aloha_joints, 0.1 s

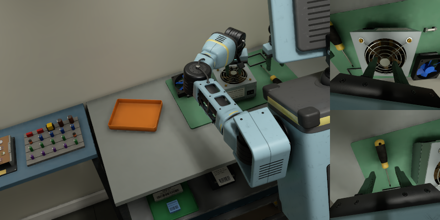R joints 112 17 -98 65 93 -84 45, 603 -112 105, -1 -1 -100, -6 100 -1, 55. L joints 114 15 -98 68 -92 75 -143, 625 76 118, 16 -5 -99, 29 96 0, 42. Torso joints 441. Base. Camera -572 575 1235, 69 -10 -71, -26 -96 -13
[1.984, 0.270, -1.711, 1.193, -1.605, 1.309, -2.495, 0.38, 1.959, 0.291, -1.703, 1.140, 1.624, -1.457, 0.783, 0.50, 0.441, 0.000, 0.000, 0.000]

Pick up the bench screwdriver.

[1.983, 0.272, -1.710, 1.194, -1.604, 1.306, -2.496, 0.38, 1.959, 0.290, -1.703, 1.138, 1.624, -1.458, 0.783, 0.50, 0.441, 0.000, 0.000, 0.000]
